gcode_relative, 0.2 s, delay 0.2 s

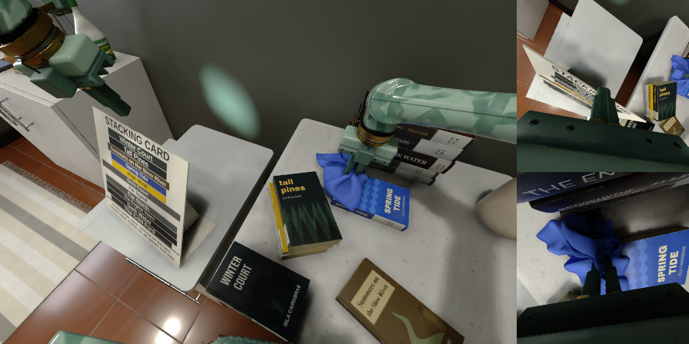R 579 -180 800, 0 0 -100, -29 -96 0, 9. L 491 310 1004, 29 -20 -93, -6 -98 19, 0. Base. Head 9 52. Camera 200 12 1235, 61 9 -78, 15 -99 0

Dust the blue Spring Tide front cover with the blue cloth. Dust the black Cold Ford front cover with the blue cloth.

T1 G91 G1 X-13.5 Y-42.8 Z-0.8 A0.0 B0.0 C0.0 S4.7
